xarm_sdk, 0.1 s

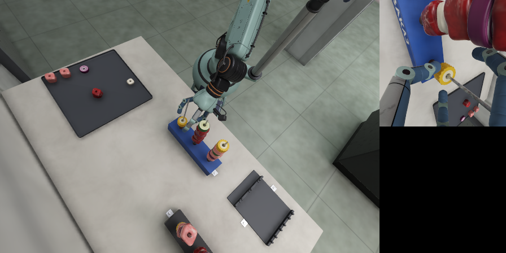R 448 -54 124, 50 -27 -82, 29 -84 45, 69, tips 0 -12 146, 50 29 147, -50 29 147. Base. Camera 773 -45 743, -44 0 -90, -32 93 16
arm.set_servo_cartesian([447.8, -54.1, 123.7, 151.1, -19.8, 29.9])
arm.set_gripper_position(413)
arm.move_thumb(0.0, -11.9, 146.3)
arm.move_index(50.0, 28.9, 146.8)
arm.move_middle(-50.0, 29.4, 146.9)
base.move(0.0, 0.0, 0.0)

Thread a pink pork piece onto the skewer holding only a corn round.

arm.set_servo_cartesian([427.9, -42.9, 170.7, 150.9, -19.4, 29.9])
arm.set_gripper_position(414)
arm.move_thumb(0.0, -11.8, 146.2)
arm.move_index(50.2, 29.1, 146.8)
arm.move_middle(-50.1, 29.4, 146.8)
base.move(0.0, 0.2, 0.0)
